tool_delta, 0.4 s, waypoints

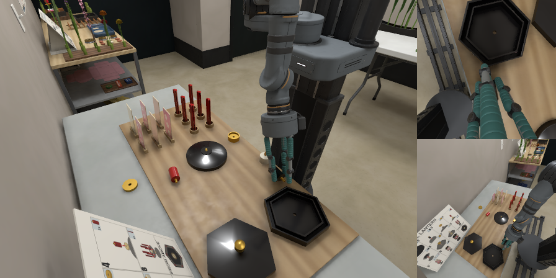R 213 550 482, 11 91 -41, -52 -29 -80, 36. Base. Camera 594, -2 63 77, 100 3 0

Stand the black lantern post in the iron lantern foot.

R472561467481508528499
